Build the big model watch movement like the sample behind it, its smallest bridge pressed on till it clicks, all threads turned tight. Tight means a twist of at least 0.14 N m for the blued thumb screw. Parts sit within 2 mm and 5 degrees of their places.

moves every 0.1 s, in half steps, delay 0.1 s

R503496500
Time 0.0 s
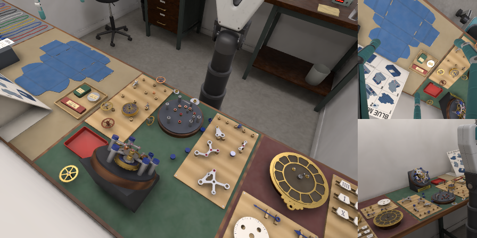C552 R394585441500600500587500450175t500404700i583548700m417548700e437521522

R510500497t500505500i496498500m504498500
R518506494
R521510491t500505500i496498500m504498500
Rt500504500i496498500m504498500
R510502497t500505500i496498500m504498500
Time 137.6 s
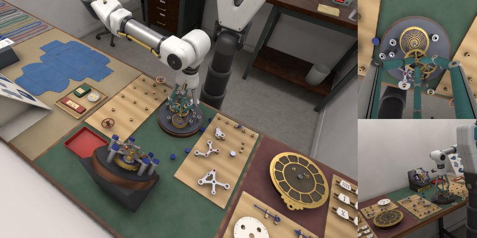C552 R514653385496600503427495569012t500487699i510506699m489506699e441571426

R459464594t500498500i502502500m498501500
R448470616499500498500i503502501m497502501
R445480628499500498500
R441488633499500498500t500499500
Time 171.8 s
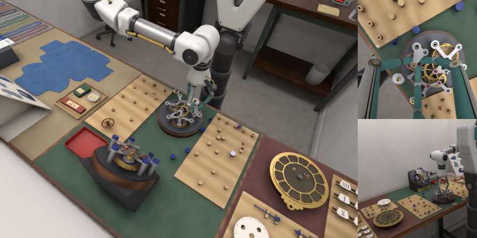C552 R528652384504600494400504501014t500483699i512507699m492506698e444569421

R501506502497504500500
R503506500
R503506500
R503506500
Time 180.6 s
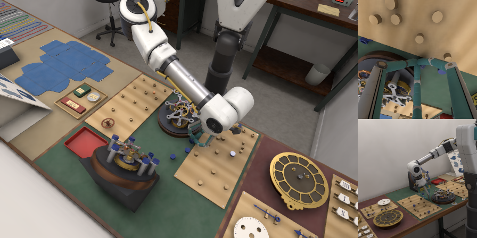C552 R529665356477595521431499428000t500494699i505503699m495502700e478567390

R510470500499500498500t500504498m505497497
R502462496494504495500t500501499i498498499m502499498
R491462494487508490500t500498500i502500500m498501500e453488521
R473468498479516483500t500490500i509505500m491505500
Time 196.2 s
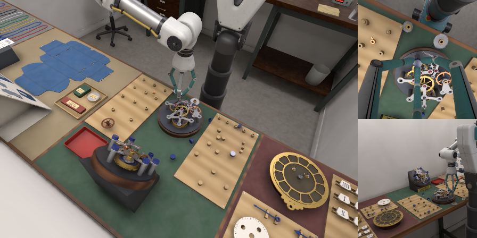C552 R513651403500600500577500437015t500487699i512508700m488507700e434548428

hold
hold
R506496501
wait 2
R506496501500542500500
R506496501500586500500t500515495i482487491m520490491
R504496502500622500500t500517494i479486490m523488490
R504496502500638500500t500520493i476485489m524487489
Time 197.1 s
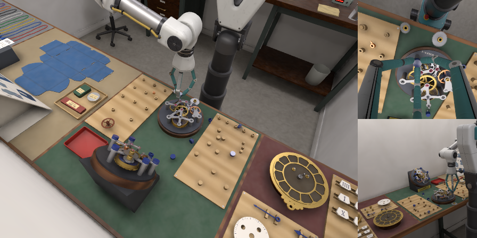C552 R513651402500600500566500425014t500486699i512507699m489506699e434550428

R504496502500642500500
R506496501500644500500t500519493
R506496501500646500500
R506496501500646500500e496536528
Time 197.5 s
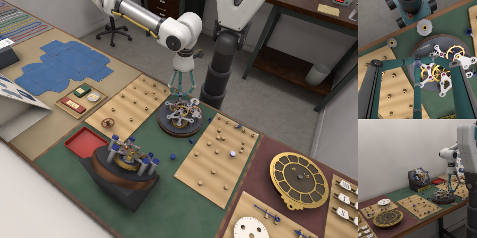C552 R513651403500600500498500400014t500487699i512507699m489507699e433557432

R506496501500646500500
R506496501500646500500
R504496499500646500500
R504496499500646500500
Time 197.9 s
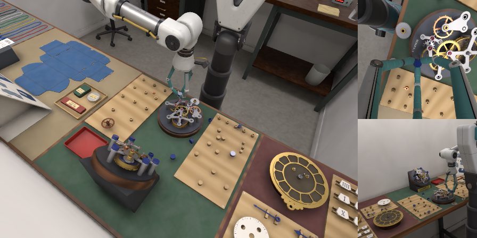C552 R513651403500600500429500430014t500487699i512507699m489507699e433563436

R504496499500646500500
R504496499500646500500
R504496499500646500500i476485488m524485488e502532529
R504496499500646500500
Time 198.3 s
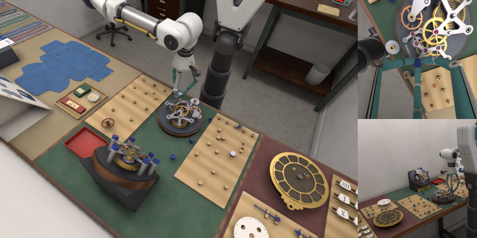C552 R513651403500600500400500500014t500487699i512507699m489507699e434569440

R504496499500646500500
R504496499500646500500
R503496500501646502500
R503496500501646502500
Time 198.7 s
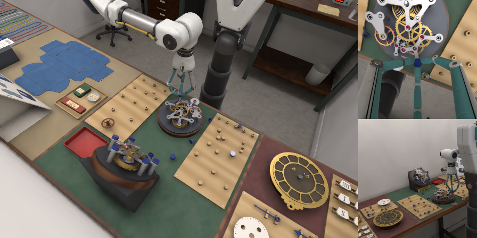C552 R513651403501600500429500570014t500487699i512507699m489507699e435575443

R503496500501644502500
R503496500498644501500t500512496i482489492m516489493
R503496500498644501500
R503496500498646501500e512536529
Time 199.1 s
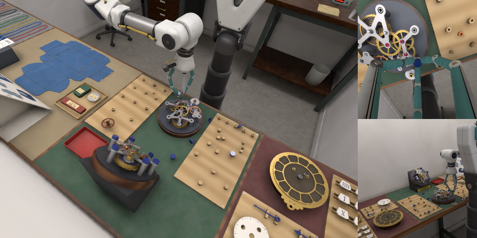C552 R513651403501600500499500600014t500487699i512507699m489507699e437582447

R503496500500646500500m516489493
R503496500500644500500
R503496500500644500500
R503496500500644500500
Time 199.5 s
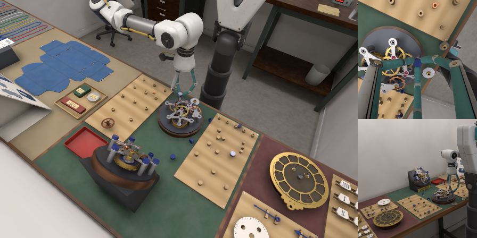C552 R513651403500600500570500572014t500486699i513507699m489507699e440589451

R503496500500644500500
R503496500500640500500t500510497i486492494m512492495
R504496502500612500500t500503499i495497498m504497498
R504496502500578500500t500499500i500501500m499500500
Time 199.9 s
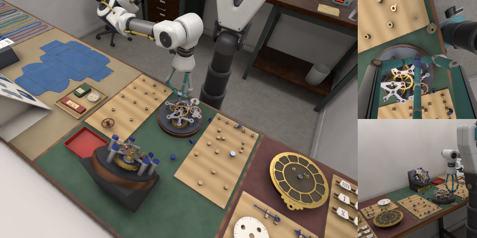C552 R513651402500600500600500503015t500486699i513507699m489507699e444596455

R504496502500542500500t500499500i501501500m499501500
Rt500499500i502501500m499501500
Rt500499500i502501500m498501500
Rt500497500i503502500m497501500
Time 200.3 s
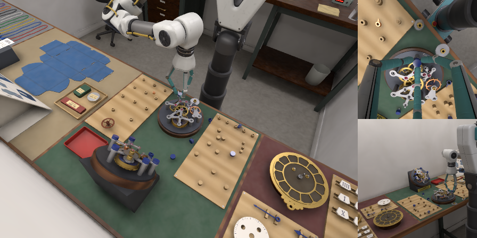C552 R513651403500600500595500470019t500483700i514508700m487508700e446599457

Rt500498499m498501500
Rm498501500
hold
Rt500500501m499501500
R500498500
R500500500
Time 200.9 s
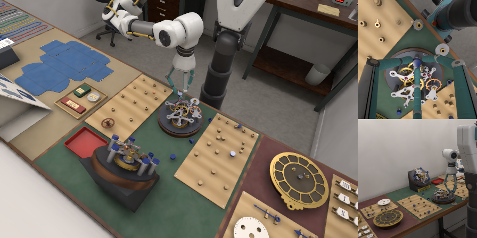C552 R514651403500600500595500469026t500481699i517510700m484509700e446600457

hold
hold
hold
R504498502501458502500e482476493
R504496502501414502500
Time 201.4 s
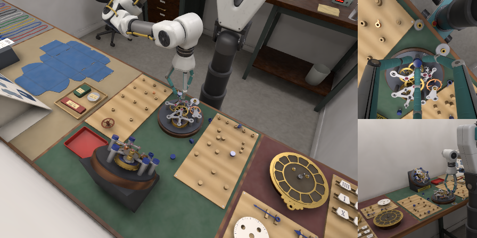C552 R513651403500600500595500469026t500481700i517510700m484510700e446599457

R503496500500378500500
R503496500500362500500
R503496500500358500500
R503494500500356500500
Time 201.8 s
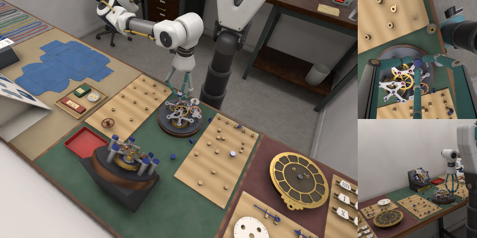C552 R513651403500600500598500521026t500481700i517510700m484510700e443594454

R501496502500356500500
R503496500500356500500
R503496500500356500500
R503496500500356500500
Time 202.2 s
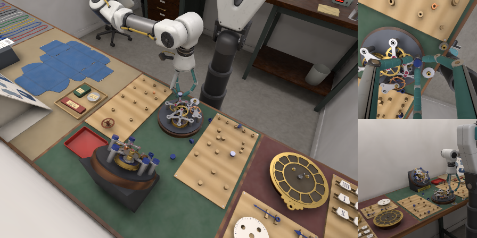C552 R513650403500600500555500583026t500481700i517510700m484510700e439587450

R503498500500356500500e478450481
R501498502500356500500
R503498500500356500500
R503498500500356500500
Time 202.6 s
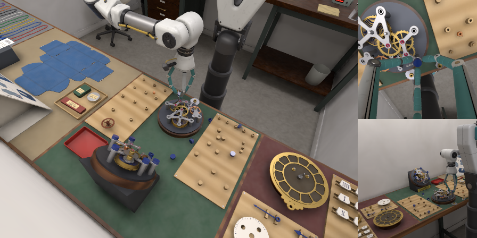C552 R513650403500600500481500598026t500481700i517510700m484510700e436580446

R503498500500356500500
R504498502500356500500
R503498500500356500500
R503498500500356500500
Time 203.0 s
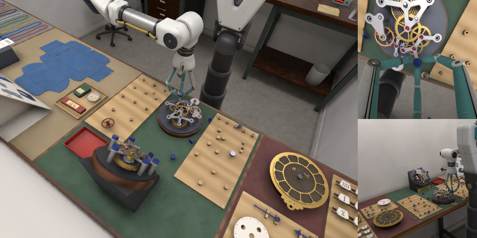C552 R513650403500600500418500557026t500481700i517510700m484510700e435574442

R503498500500356500500e488454484
R503498500500356500500
R503498500500356500500
R503498500500356500500
